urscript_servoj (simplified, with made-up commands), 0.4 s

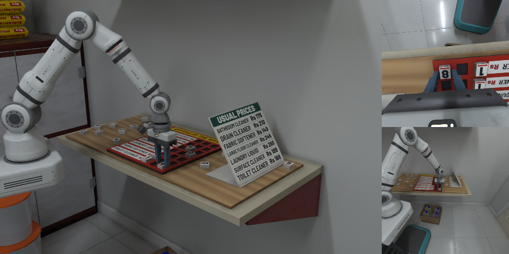R joints 31 33 110 0 36 133, 494 -259 911, 1 -1 -100, -28 96 -1, 33. Torso joints 526. Base. Camera -110 -1522 1501, 47 82 -31, 86 -50 -1
servoj([0.5381, 0.5838, 1.9196, -0.0030, 0.6293, 2.3259])
rq_move(179)
set_torso([0.526])
set_base([0.000, 0.000, 0.0000])

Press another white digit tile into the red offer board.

servoj([0.5232, 0.6218, 1.7354, -0.0037, 0.7831, 2.0975])
rq_move(147)
